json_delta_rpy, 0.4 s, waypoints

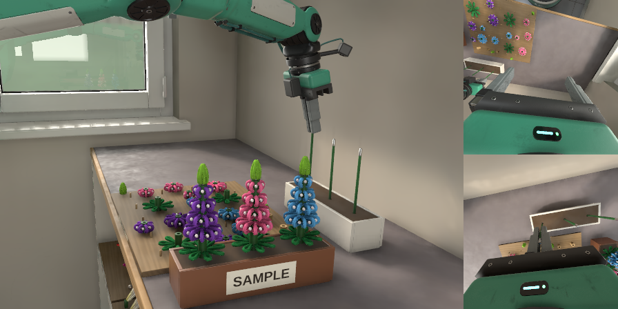R 835 -229 193, 24 -1 -97, -2 -100 1, 4. L 626 62 431, 0 0 -100, 0 100 0, 110. Base. Camera 315 -996 358, 38 89 -25, 92 -39 2

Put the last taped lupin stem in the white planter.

{"right": {"position": {"x": -0.2, "y": 0.2, "z": -26.5}, "rotation": {"roll": 0.1, "pitch": 0.0, "yaw": 0.0}, "grip": 0.00}, "left": {"position": {"x": 0.0, "y": -0.2, "z": 0.0}}}
